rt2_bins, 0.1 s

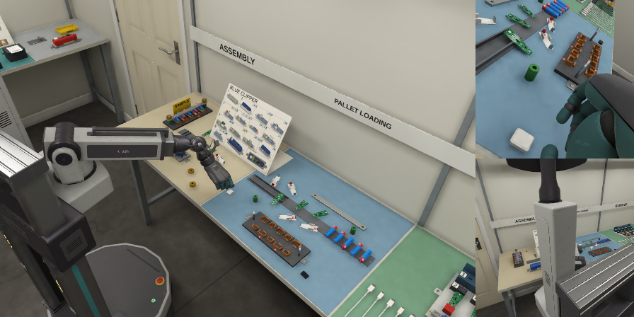R 460 -417 878, 17 -2 -99, -18 -98 -1, 12, tips 17 26 104, 17 70 106, 6 36 87, -9 31 78, -19 32 70. Base. Camera -488 -1187 2065, 61 45 -65, 59 -81 -1

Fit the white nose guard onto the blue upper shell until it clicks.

0 128 128 127 128 128 128 222 128 128 128 128 128 128 128 128 128 128 128 128 128 128 128 128 128 128
